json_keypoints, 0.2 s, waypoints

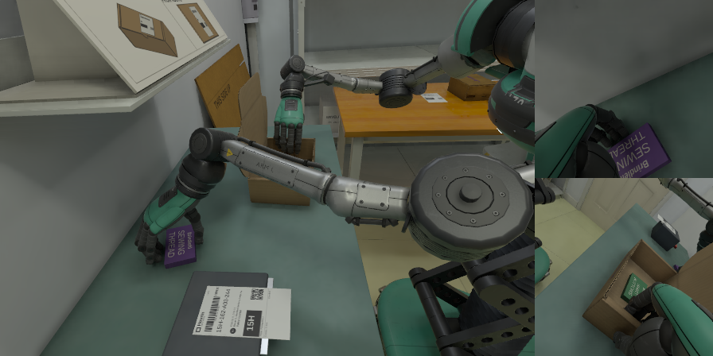R 506 -231 834, 3 3 -100, 4 100 3, 3, tips 16 40 122, 20 59 125, 4 59 124, -13 58 121, -28 58 110. L 731 121 814, 0 0 -100, -95 -33 0, 62, tips 15 -7 125, 21 -82 125, 4 -85 125, -13 -81 122, -28 -90 109. Base. Camera 496 498 1201, 11 -84 -54, -99 -9 -7
{"right": {"points": [502.9, -234.9, 953.8, 505.8, -242.6, 833.5, 506.6, -219.3, 834.3], "thumb": [15.6, 40.3, 122.2], "index": [20.5, 58.8, 124.6], "middle": [3.6, 58.6, 123.7], "ring": [-12.9, 57.9, 121.4], "little": [-28.3, 57.9, 109.5]}, "left": {"points": [730.5, 120.8, 934.4, 692.2, 107.4, 814.3, 769.5, 134.0, 814.5], "thumb": [14.8, -6.7, 124.7], "index": [21.0, -81.8, 125.5], "middle": [4.5, -85.1, 125.1], "ring": [-12.6, -80.9, 121.7], "little": [-27.5, -90.4, 108.8]}, "base": [0.0, 0.0, 0.000]}

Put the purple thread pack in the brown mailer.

{"right": {"points": [503.3, -234.8, 953.1, 506.2, -240.9, 832.9, 506.9, -221.0, 833.6], "thumb": [16.4, 67.9, 107.5], "index": [19.9, 39.4, 115.9], "middle": [4.5, 52.1, 120.8], "ring": [-12.2, 55.1, 120.4], "little": [-28.3, 57.7, 109.5]}, "left": {"points": [730.6, 121.0, 932.0, 694.8, 108.5, 812.2, 765.3, 132.8, 811.8], "thumb": [14.8, -9.7, 124.8], "index": [21.0, -77.7, 125.5], "middle": [4.4, -80.0, 125.1], "ring": [-12.6, -75.9, 121.7], "little": [-27.1, -90.7, 108.8]}, "base": [0.1, 0.2, 0.000]}
